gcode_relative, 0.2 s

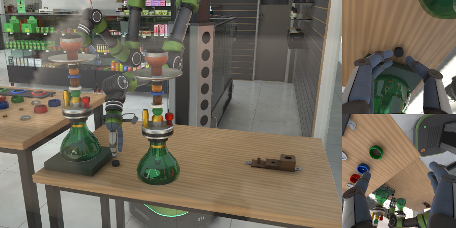R 465 -122 982, 2 17 -98, -100 9 0, 126, tips 0 -72 145, 12 71 146, -12 71 147. L 639 432 760, 0 0 -100, 66 76 0, 26, tips 0 22 146, 12 -21 147, -12 -21 147. Base. Camera 1227 1457 1277, -61 -73 -31, -77 64 0

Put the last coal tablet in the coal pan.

T1 G91 G1 X0.0 Y0.0 Z0.0 A0.0 B0.0 C0.0 S126.1
T2 G91 G1 X0.2 Y-0.1 Z-0.4 A0.0 B0.0 C0.0 S26.8
